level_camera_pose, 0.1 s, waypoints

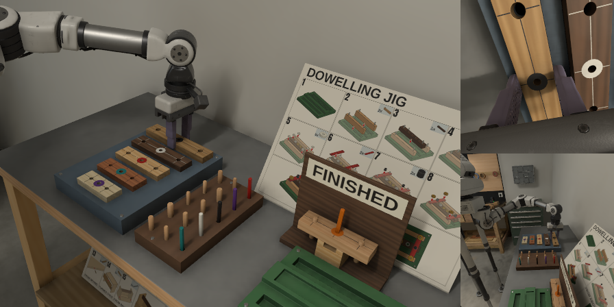R -95 544 903, -3 100 -2, -62 -3 -78, 37. Base. Camera 571, 3 54 84, 100 -5 0
R476636476497600498438497422037 B500500500

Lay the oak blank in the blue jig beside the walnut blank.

R476637476499600499438499422000
